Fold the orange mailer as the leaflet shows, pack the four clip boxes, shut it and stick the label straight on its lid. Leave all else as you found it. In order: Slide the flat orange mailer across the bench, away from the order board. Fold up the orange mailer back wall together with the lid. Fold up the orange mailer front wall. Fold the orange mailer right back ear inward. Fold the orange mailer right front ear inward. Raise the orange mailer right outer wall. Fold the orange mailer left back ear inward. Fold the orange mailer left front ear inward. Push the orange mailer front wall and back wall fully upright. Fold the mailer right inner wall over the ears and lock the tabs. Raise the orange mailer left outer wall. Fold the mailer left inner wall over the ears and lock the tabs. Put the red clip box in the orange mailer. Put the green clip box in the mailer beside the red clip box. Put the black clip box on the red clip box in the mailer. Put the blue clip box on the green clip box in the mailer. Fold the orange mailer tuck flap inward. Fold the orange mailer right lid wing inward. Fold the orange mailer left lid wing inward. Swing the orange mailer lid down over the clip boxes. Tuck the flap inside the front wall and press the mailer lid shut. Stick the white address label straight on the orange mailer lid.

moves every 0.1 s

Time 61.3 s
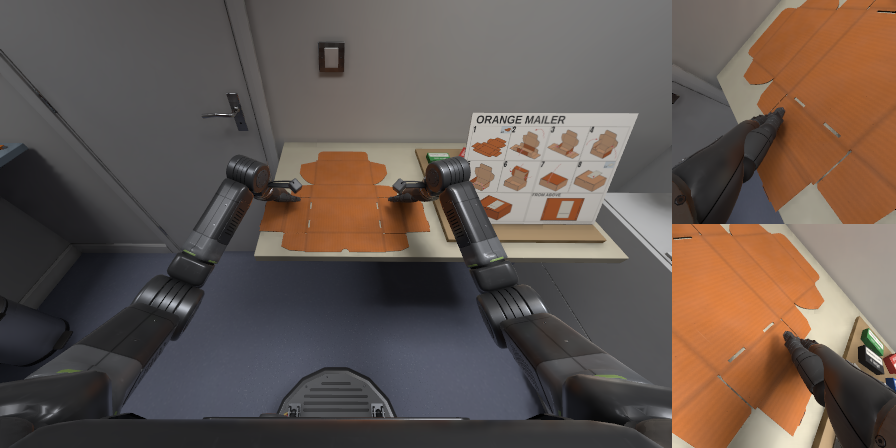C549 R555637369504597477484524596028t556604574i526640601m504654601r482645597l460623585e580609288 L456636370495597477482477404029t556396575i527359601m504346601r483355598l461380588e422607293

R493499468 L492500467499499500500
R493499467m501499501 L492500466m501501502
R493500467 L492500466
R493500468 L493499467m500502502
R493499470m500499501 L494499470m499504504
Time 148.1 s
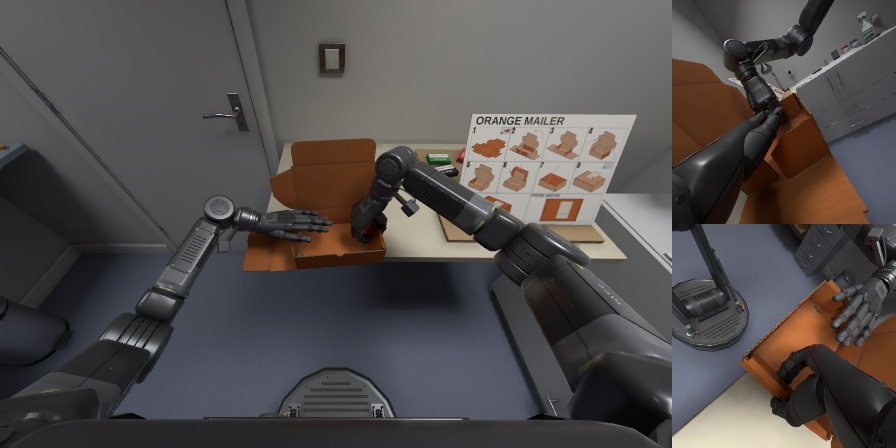C549 R526632353534593510410536476027t516527624i523571625m506569624r490541562l478540556e585586305 L475637348548588494413547488030t556396574i527356597m504346602r483358601l460377585e410614278

R506508499t501515496i499493499m500494499r500501499l501501499
hold
Rt501517495i499491498m500493498r500501499
hold
Rt501519495i499490498m500492498r500500499l500500499
R506508499500500497500
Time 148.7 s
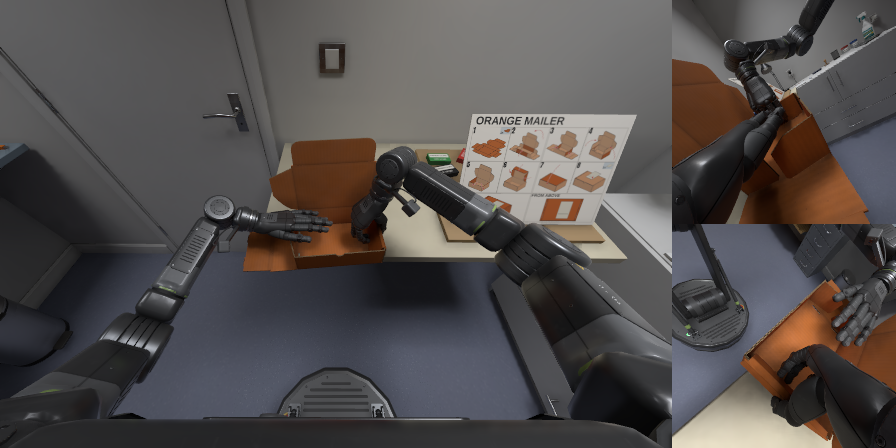C549 R526632353534594510410535476026t516529623i523570625m506568624r490542560l479541554e585586305 L475637348548588494413547488030t556396574i527356597m504346602r483358601l460377585e410614278

R506508499500500496500t501520494i499490498m500491498r499500499
Rt501521494i499489498r499500499l500500499
R505508499500500497500t502522493m499490498 Lr500501500
L501499500r500497496
Rt502522492i499490497m500491497r500501499
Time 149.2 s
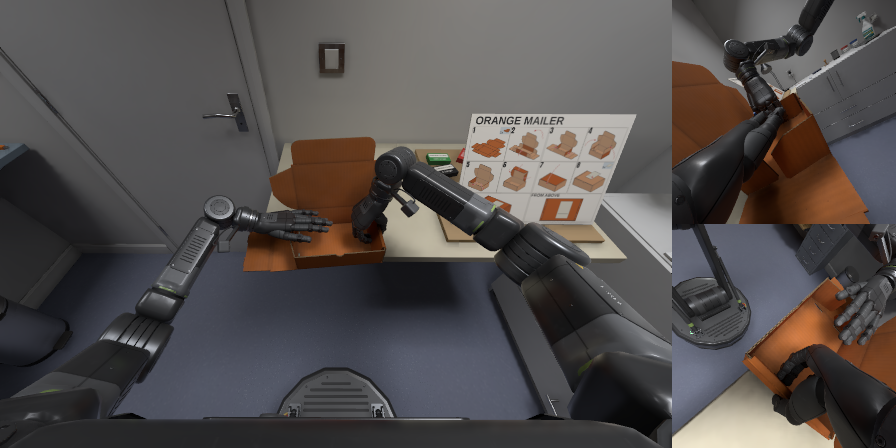C549 R527632353536593510411538476019t515532623i523567624m506565623r490541559l478541553e585586305 L474637348548588494413547488030t556396574i527356597m504346602r483359603l460377585e410614278

Rt503523491i499490497m500492497l500500499
R502506500500500497500t503525491i499489497m500491497r500501499
R501506499502500493500e496496504 Lr499497496
R499505499503500492500t502525490i499489497m499491497r500500499
Rt502524490i499490498m499491498l501501499
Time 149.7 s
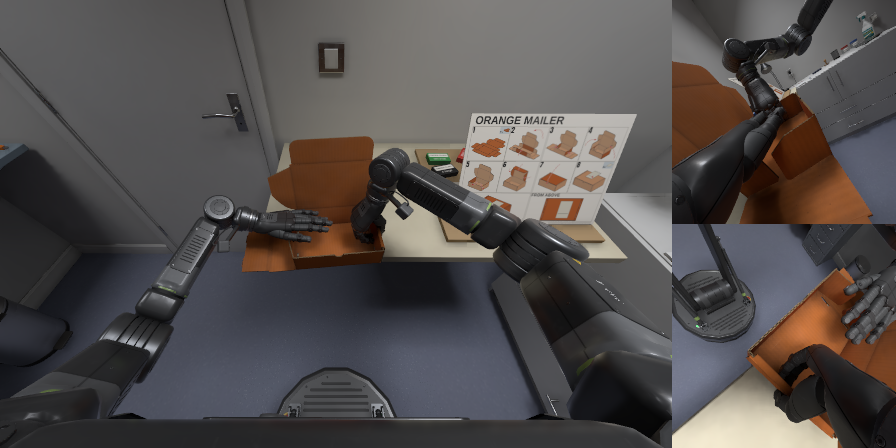C549 R528633353543590512413544477008t516538622i523562623m506560622r490542558l478541553e584584306 L474637348548588494412547488030t556396574i527356597m504346602r483358601l460377585e409614278

R499502499500500500500t502524489i499489497m500490497r500500499
R501502499498500505500t503525488
R502502499498499507500t503526488i498488496m500489495r500501499 Lr500497496
R501501498498499504500t502528487i498487496m499487495
R501502498499500501500
